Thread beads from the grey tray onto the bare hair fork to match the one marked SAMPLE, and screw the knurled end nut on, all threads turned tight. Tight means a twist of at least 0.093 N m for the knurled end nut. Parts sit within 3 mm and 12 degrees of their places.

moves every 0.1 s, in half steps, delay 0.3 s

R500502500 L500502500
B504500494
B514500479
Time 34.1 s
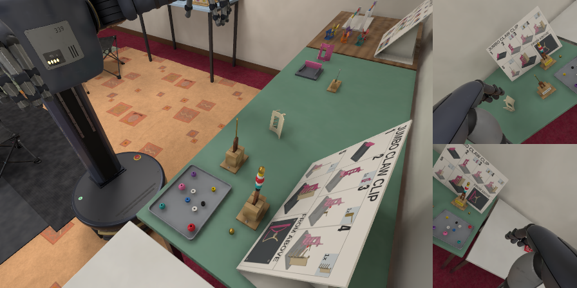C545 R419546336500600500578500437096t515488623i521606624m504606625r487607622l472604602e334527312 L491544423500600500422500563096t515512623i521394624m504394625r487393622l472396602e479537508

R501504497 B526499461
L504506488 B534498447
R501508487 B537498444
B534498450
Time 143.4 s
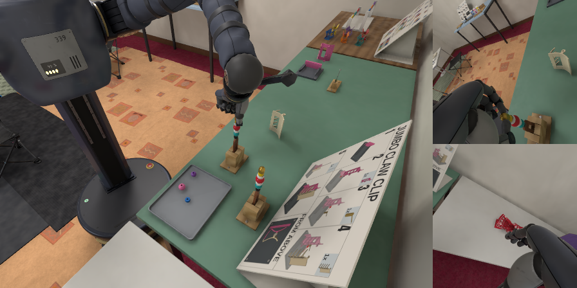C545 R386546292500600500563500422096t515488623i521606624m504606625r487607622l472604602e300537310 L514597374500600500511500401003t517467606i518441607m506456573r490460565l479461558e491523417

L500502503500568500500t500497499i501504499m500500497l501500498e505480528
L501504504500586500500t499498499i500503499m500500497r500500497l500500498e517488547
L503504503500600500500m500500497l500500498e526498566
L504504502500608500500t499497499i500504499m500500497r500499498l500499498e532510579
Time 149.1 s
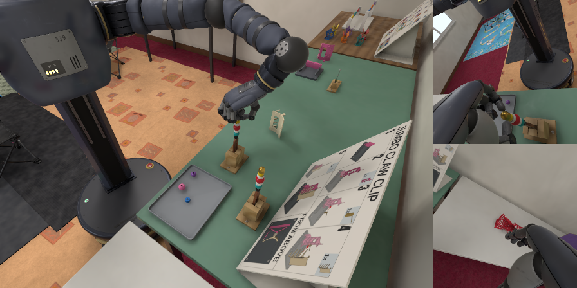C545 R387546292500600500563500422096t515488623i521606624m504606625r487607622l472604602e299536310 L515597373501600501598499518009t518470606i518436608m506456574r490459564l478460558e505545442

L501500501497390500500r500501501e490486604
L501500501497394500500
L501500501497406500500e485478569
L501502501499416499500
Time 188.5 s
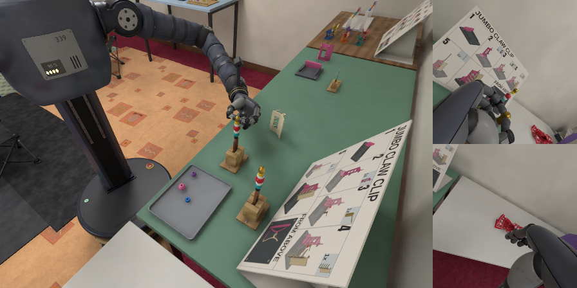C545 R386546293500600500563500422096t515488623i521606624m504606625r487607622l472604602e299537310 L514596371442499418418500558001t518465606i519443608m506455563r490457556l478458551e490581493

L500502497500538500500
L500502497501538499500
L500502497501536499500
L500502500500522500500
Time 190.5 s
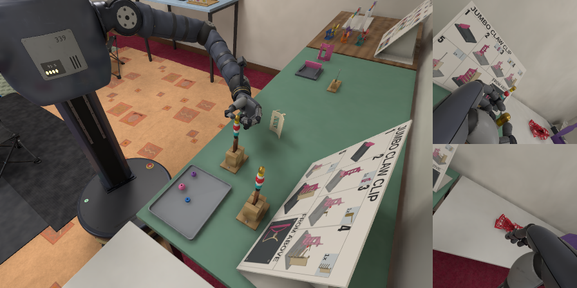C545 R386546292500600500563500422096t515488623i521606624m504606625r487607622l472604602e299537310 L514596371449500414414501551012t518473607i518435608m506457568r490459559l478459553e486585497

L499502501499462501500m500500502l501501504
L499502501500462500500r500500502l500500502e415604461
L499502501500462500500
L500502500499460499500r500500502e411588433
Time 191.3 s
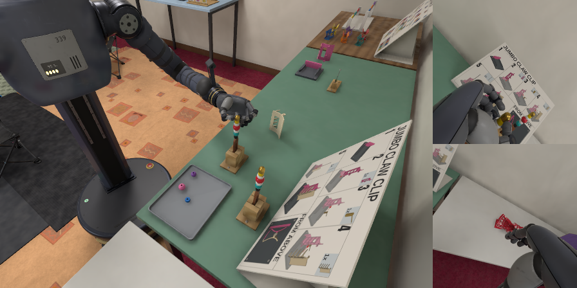C545 R386546293500600500563500422096t515488623i521606624m504606625r487607622l472604602e299536310 L515596371502500400400501498010t518471606i518435608m506457574r490459565l478461559e451625483

L497502500500462500500e428528414
L499502499500464500500e441516421
L499502499499478499500
hold
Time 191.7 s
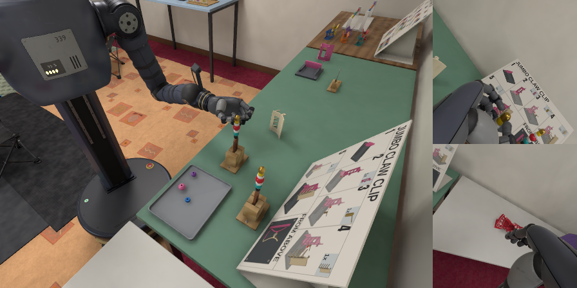C545 R386546292500600500563500422096t515488623i521606624m504606625r487607622l472604602e299537310 L516596372530501405405500470010t518471606i518435608m506457574r490460566l478461559e432635464

hold
hold
Lt500495500i500505500
hold
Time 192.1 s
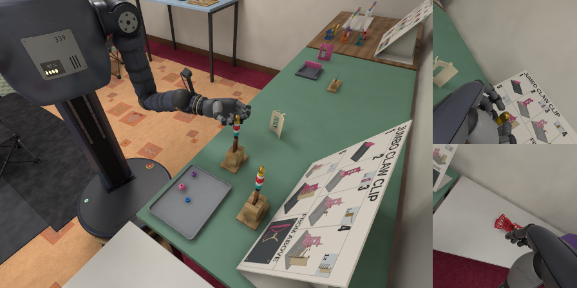C545 R386546292500600500563500422096t515488623i521606624m504606625r487607622l472604602e299536310 L516596372542500409409501458010t518471606i518435608m506457574r490460566l478461559e427635458

Li500505500
Li501505500
Lt500499500i501505500
Lt500503500i500501500
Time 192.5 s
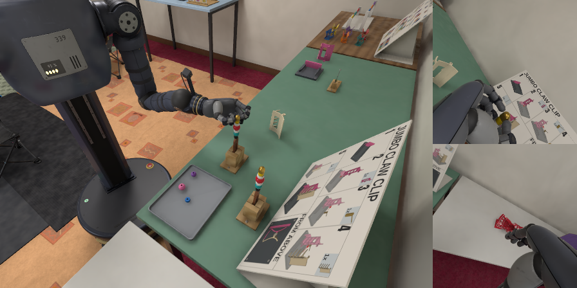C545 R386546292500600500563500422096t515488623i521606624m504606625r487607622l472604602e299536310 L516596372542500409409501458005t518467606i518439608m506457574r490460566l478461559e427635458

Lt501493496i501507495m500500498r500500499l501500499
Lt502484490i503514489m500500497r500500497l501499498
Lt503478486i505519486m500500497l501499497
Lt503480488i504518488m500500497r500500497
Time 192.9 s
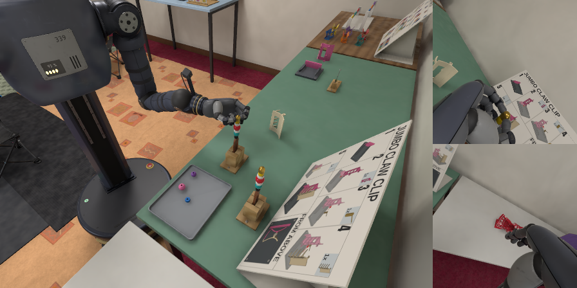C545 R386546292500600500563500422096t515488623i521606624m504606625r487607622l472604602e299536310 L516596372542500409409501458004t518468607i518442608m506457574r490460566l478461559e427635458

Lt502480489i504519489m500500497r500500497l500500498
Lm500500497l500500498
Lt502480488i504520488m500500497r500500497l500500498
Lm500500497r500500497l500499498
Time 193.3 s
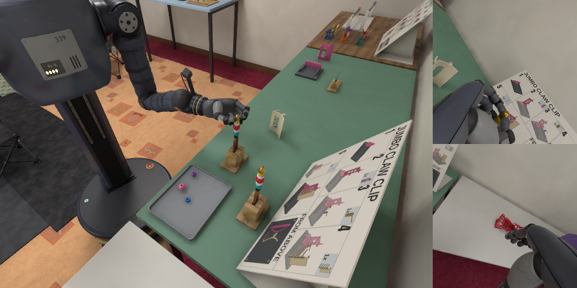C545 R386546292500600500563500422096t515488623i521606624m504606625r487607622l472604602e299536310 L516596371542500409409501458000t518464605i519443606m507457571r490460562l479460556e427635458

hold
L501502499500508500500i505520486m500500497r499499498l500499498e533496527
L503502500500522500500e571486568
L503502500500534500500
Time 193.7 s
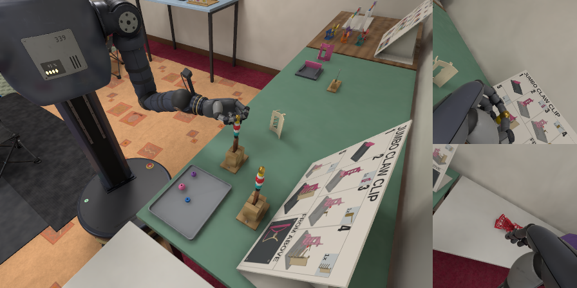C545 R386546292500600500563500422096t515488623i521606624m504606625r487607622l472604602e299536310 L516596372542500409409500458000t518465606i519443607m507457567r491460559l479460554e427635458

L503502500500538500500i505520486m500499498r500499499l500499498
L504502499500540500500
L503502497501540501500
L501502499501538501500t503479486m500499499r500499499
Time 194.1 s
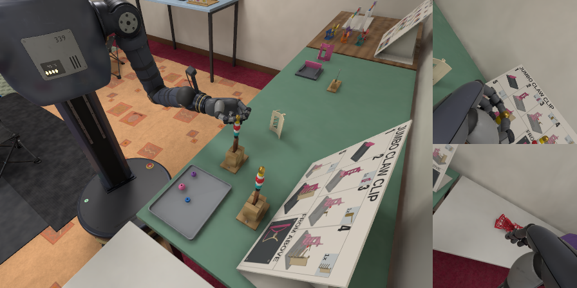C545 R386546293500600500563500422096t515488623i521606624m504606625r487607622l472604602e299537310 L516596371526500403403500474000t518465606i519443607m507456564r490459558l478459552e442631474

L501502501501538499500
L501502501501538499500
L501502499500540500500
L501502499500540500500
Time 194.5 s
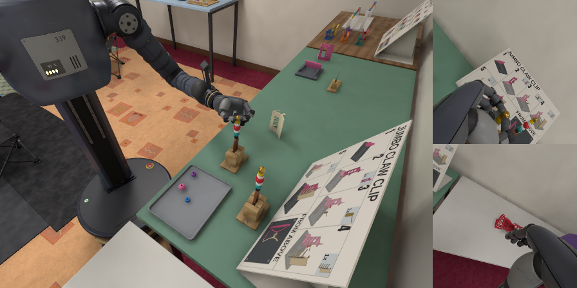C545 R386546292500600500563500422096t515488623i521606624m504606625r487607622l472604602e299537310 L515596371498500400400500502001t518465606i519443607m507455563r490458556l478458551e460618490

L501502499500538500500
L501502499500538500500
L504502499500538500500i504519487r500499500
L504502499501538499500
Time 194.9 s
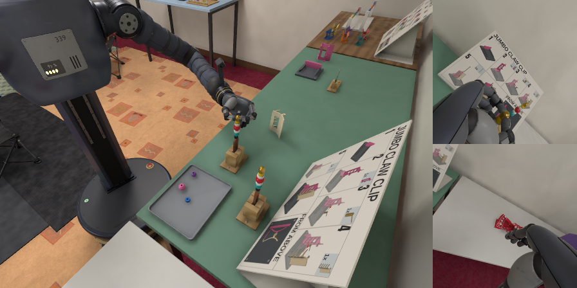C545 R386546293500600500563500422096t515488623i521606624m504606625r487607622l472604602e299537310 L514596371470500405405501530001t518465606i519443607m507455562r490458556l478458550e477598497

L503502500503538500500
L503500500501538499500
L503500500501538499500
L501502499500540500500
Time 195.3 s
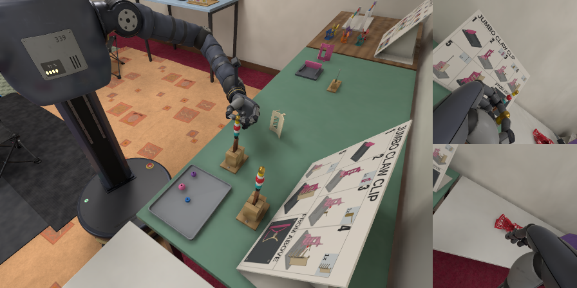C545 R386546292500600500563500422096t515488623i521606624m504606625r487607622l472604602e299537310 L514596371446500416416501554001t518465606i519444607m507455562r490457556l478458550e489581494

L500502497500540500500
L499502496501540499500
L499502496501540499500
L499502496501530499500
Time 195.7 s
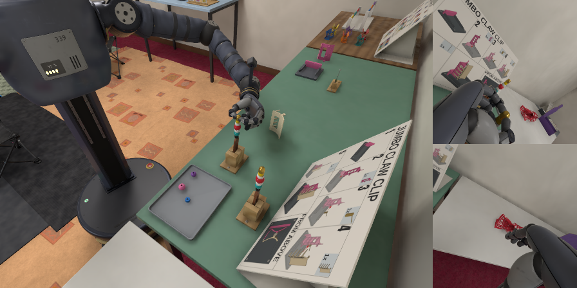C545 R386546293500600500563500422096t515488623i521606624m504606625r487607622l472604602e299537310 L513596372425499434434500575001t518465606i519443607m507455562r490457556l478458550e494580486

L499502496500516500500
hold
hold
hold
